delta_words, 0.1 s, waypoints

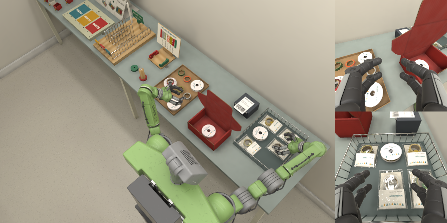R 520 1705 785, -47 73 50, 73 0 68, 94, tips 18 -55 147, 18 55 147, -18 55 147, -18 -55 147. L -57 1583 1073, 79 57 23, 29 -1 -96, 42, tips 18 29 147, 18 -29 146, -18 -29 146, -18 29 146. Base. Camera 1789, -8 85 52, 100 9 0

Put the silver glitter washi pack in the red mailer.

R left 7 down 14 away 8 tipaway 0 close 10t500505501i500492501m500491501r500509501 L right 0t500500500i500500500m500500500r500500500 B499501500
